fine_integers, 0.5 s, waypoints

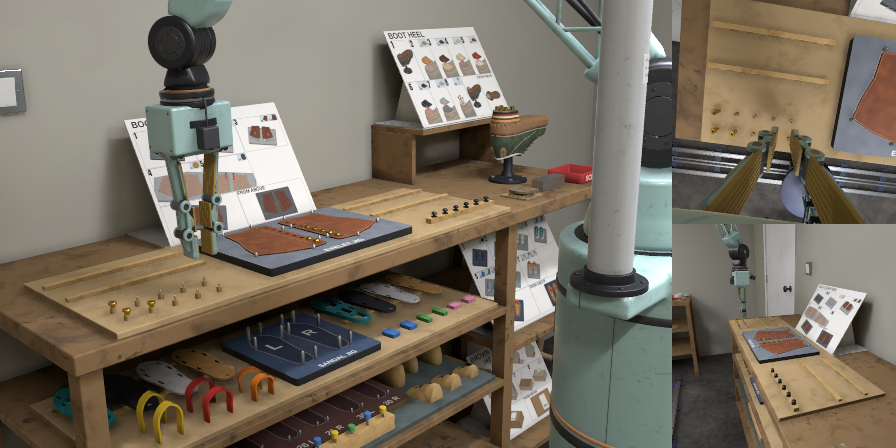R 670 322 101, 0 -2 -100, -1 -100 2, 25. Camera -433 1061 477, 69 -67 -26, -70 -71 -2
67023,32181,10090,31244,-102,52,2472

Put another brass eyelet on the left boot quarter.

65003,42807,7881,31418,-88,4,2472
